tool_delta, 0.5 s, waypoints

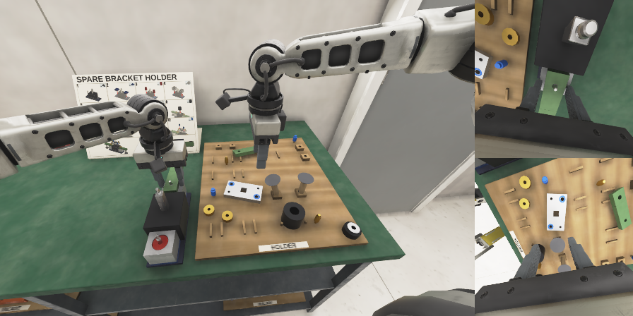R 54 285 347, 0 100 -1, -4 1 100, 52. L -182 376 344, 0 100 0, -99 0 -10, 44. Base. Head -20 40. Camera 1257, 0 65 76, 100 0 0

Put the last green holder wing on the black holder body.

R500500500 L500500452500500500500 B500500500
